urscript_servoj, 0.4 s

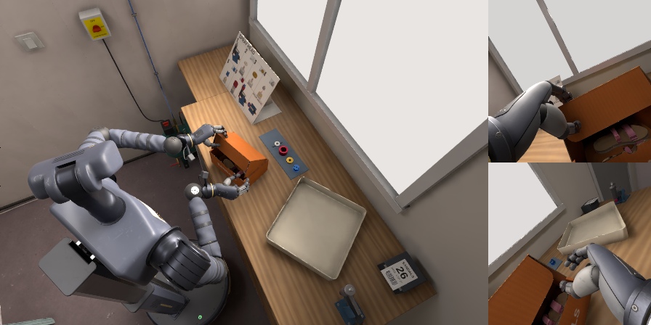R joints 7 4 -53 106 -65 -98 154, 484 -89 137, 93 1 -35, 0 -100 -3, 30, tips 15 24 125, 24 69 125, 6 69 126, -10 40 66, -21 39 59. L joints 41 48 -66 119 -12 -44 84, 563 86 195, 54 -36 -76, -77 15 -62, 39, tips 17 -18 124, 24 -71 125, 7 -72 125, -10 -41 64, -22 -39 58. Torso joints 802. Base. Camera 61 -441 1223, 39 31 -86, 60 -80 -2
servoj([0.1213, 0.0767, -0.9287, 1.8547, -1.1428, -1.7178, 2.6809]) # right
rq_move(175) # right
set_thumb([0.015, 0.024, 0.125]) # right
set_index([0.024, 0.069, 0.125]) # right
set_middle([0.006, 0.069, 0.126]) # right
set_ring([-0.010, 0.040, 0.066]) # right
set_little([-0.021, 0.039, 0.059]) # right
servoj([0.7179, 0.8305, -1.1602, 2.0729, -0.2145, -0.7606, 1.4724]) # left
rq_move(153) # left
set_thumb([0.017, -0.018, 0.124]) # left
set_index([0.024, -0.071, 0.125]) # left
set_middle([0.007, -0.072, 0.125]) # left
set_ring([-0.010, -0.041, 0.064]) # left
set_little([-0.022, -0.039, 0.058]) # left
set_torso([0.802])
set_base([0.000, 0.000, 0.0000])

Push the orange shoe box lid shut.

servoj([0.1035, 0.2817, -1.0163, 2.0085, -1.1669, -1.6856, 2.4603]) # right
set_index([0.024, 0.070, 0.126]) # right
set_little([-0.021, 0.039, 0.060]) # right
servoj([0.4071, 0.7757, -1.0174, 2.0048, -0.8294, -0.6311, 1.7419]) # left
rq_move(151) # left
set_thumb([0.016, -0.017, 0.125]) # left
set_index([0.023, -0.071, 0.125]) # left
set_base([0.000, 0.000, 0.0003])
